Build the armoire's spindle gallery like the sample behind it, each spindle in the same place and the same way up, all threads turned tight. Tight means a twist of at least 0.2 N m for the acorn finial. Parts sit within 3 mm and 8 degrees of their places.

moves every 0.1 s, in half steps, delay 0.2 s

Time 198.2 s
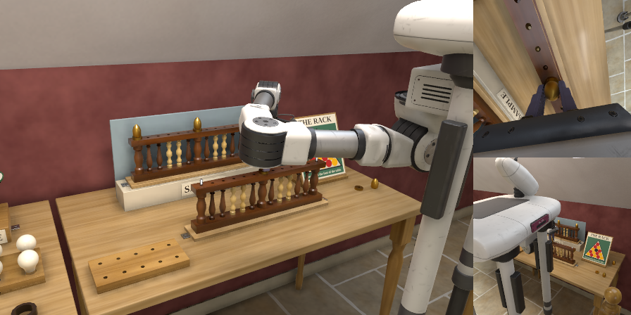C521 R522614527499600500527500404026e513563437

R504500501500630500500
R504500501500630500500e499514504
R504500501498630500500
R504500499498630500500
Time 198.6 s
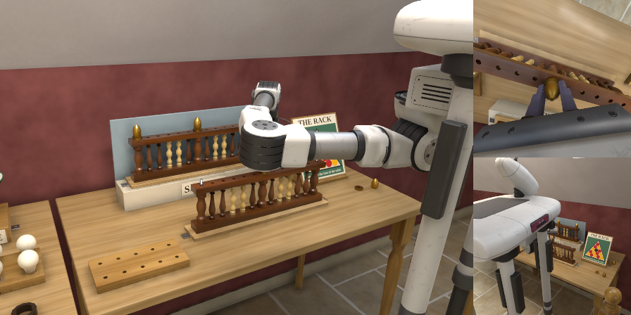C521 R522615528499600501442500419026e513565438

R502500498500602500500
R502500498500554500500
hold
hold
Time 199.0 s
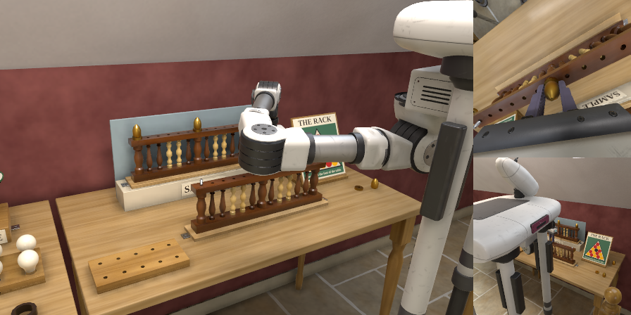C521 R522615528500600501402500483026e513567438

hold
R502500498498500500510
R502500498498500500509
hold
hold
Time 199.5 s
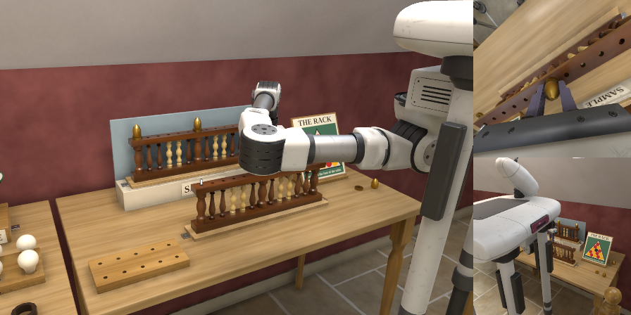C521 R522615528500600500401500486026e513567438

hold
hold
R500500500500472500500
R500500500500426500500
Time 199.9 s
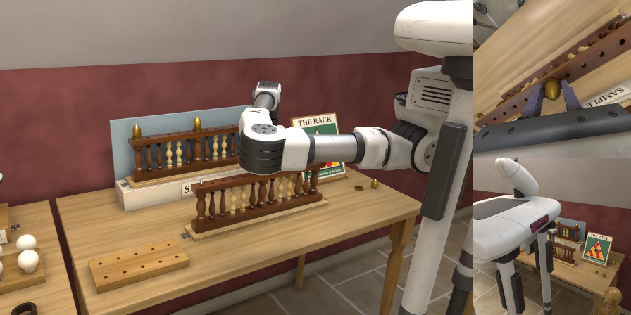C521 R523615527500600500401500485035e513567438

R500500500500388500500e500496500
R500500500500374500500
R500500500502370500500
R500500500500370500500
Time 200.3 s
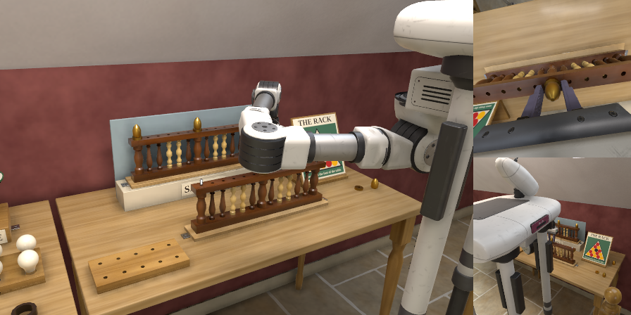C521 R523614527500600500423500436035e513566438

R500500500500370500500
R500500500500372500500
R500500500502372500500e501496496
R500500500502370500500
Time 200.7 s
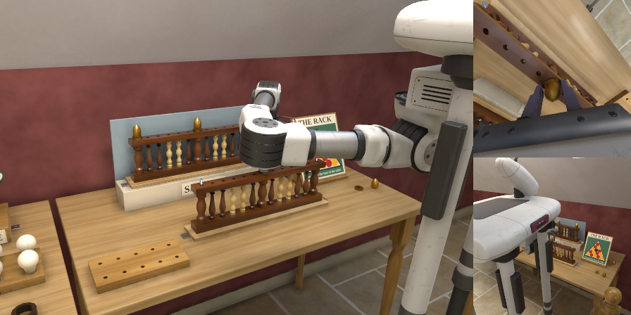C521 R523615528500600500502500400035e513564438

R500500500500370500500
R500500500500370500500
R500500500500372500500
R500500500502372500500
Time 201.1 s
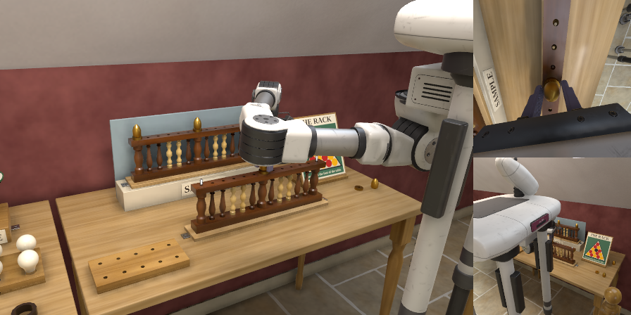C521 R523615527499600500579501439035e513562437

R500500500500372500500
R500500500500370500500
R500500500500370500500
R500500500502370500500
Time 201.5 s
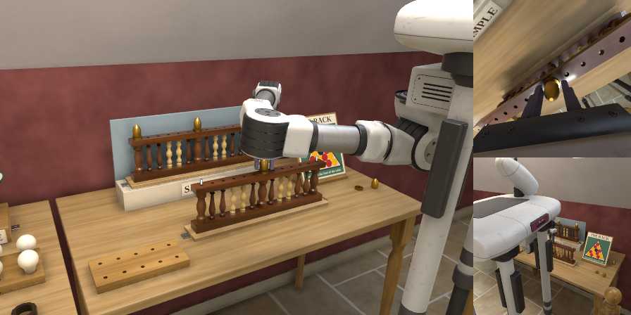C521 R523615527499600500597501523035e513558437

R500500500502372500500
R500500500500372500500
R500500500500370500500
R500500500500370500500
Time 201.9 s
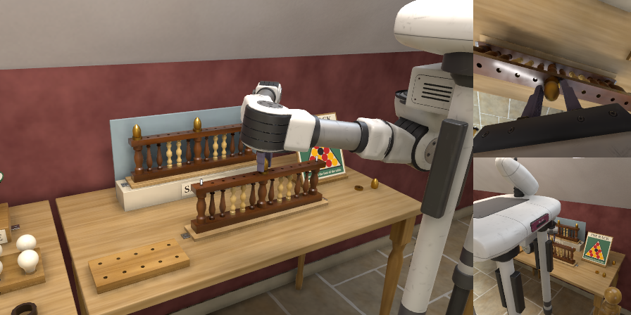C521 R523615528499600500543500591035e514555437

R500500498500398500465e504486501
R500498500500446500500
R500500500
R500498500500498500500
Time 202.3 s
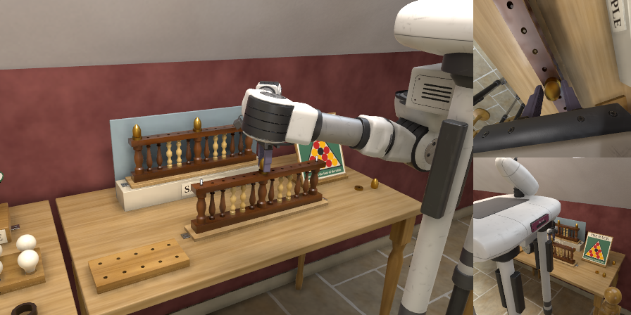C521 R523615527500600500467500594035e515550437

hold
hold
R500500498500528500500
R500500498500576500500
R500500498500614500500
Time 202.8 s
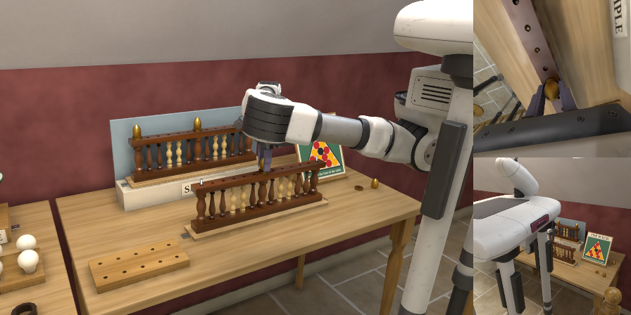C521 R523615528500600500465500594027e515550438

R500500500500628500500e496526501
R500500500500630500500
R500500500500628500500
R500500500500628500500
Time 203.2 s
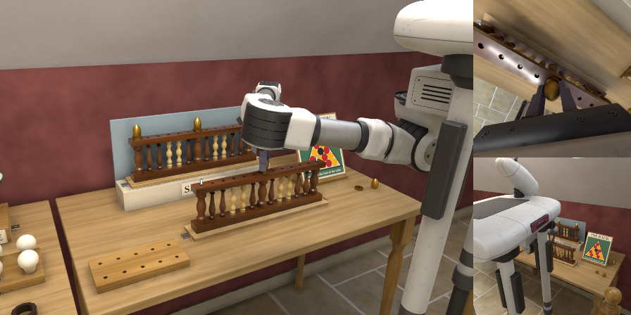C521 R523615527499600500539500592027e514553437

R500500500500630500500
R500500500500630500500e497522504
R502500502500630500500
R502500502500630500500
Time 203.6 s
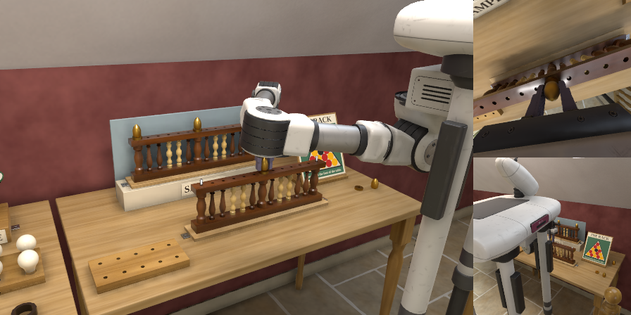C521 R523615527500600500596500527027e514557437

R502500502500630500500
R502500502500628500500
R502500502500628500500e498518502
R504500501500630500500
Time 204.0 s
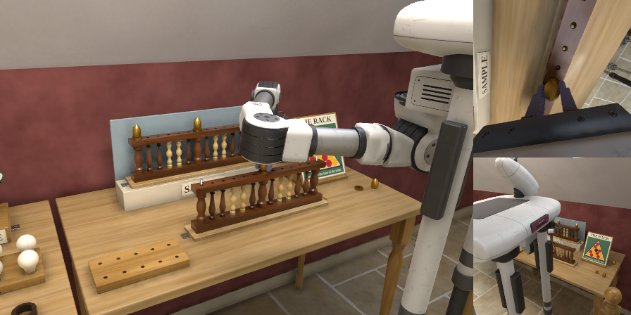C521 R522615527500600500581500442027e513561437

R504500501500630500500
R504500501500630500500
R504500501500630500500
R504500501500630500500e499514504
